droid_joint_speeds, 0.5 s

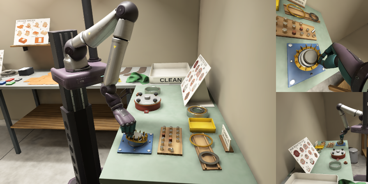R joints -29 62 -21 129 -10 -46 29, 423 52 922, 0 1 -100, 100 8 0, 0, tips 16 40 124, 16 54 126, 6 45 63, -10 43 56, -22 42 51. Torso joints 879. Base. Camera 1113 -409 1461, -74 56 -37, 62 78 -6

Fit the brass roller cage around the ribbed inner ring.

[0.06, 0.13, 0.02, -0.06, 0.02, -0.08, -0.03, 1.00, 0.000, 0.000, 0.000, -0.001, 0.003, -0.001, 0.000, 0.000, 0.000, 0.000, 0.000, 0.000, 0.000, 0.000, 0.000, -0.002, 0.000, 0.000, 0.000]
